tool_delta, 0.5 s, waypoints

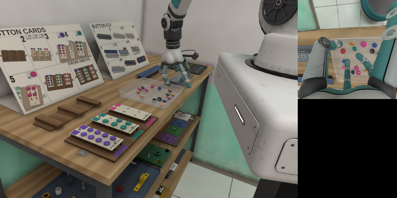R 140 319 930, 16 99 1, -98 16 -10, 51, tips 0 -34 147, 112 -36 129, 20 27 147, -20 28 147, -111 -36 131. Base. Camera 393, 3 41 91, 100 -8 0

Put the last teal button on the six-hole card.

R502513511516485437501t500500500i500500500m501501500r500500500l498499498
